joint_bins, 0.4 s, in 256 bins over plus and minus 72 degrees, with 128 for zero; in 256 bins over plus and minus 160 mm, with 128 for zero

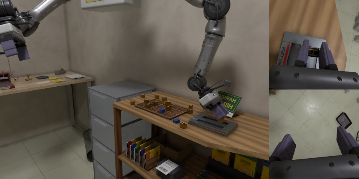R joints 46 21 -59 90 -120 82 -80, 517 -32 1203, 0 35 -94, 72 65 24, 94. L joints -23 61 -59 78 -16 -58 -12, 33 630 939, 12 71 -70, 99 -16 0, 25. Torso joints 717. Camera 889 738 1260, -81 -53 -26, -55 84 0

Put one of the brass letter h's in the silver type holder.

128 128 128 128 128 128 128 255 128 127 128 126 125 130 128 0 128
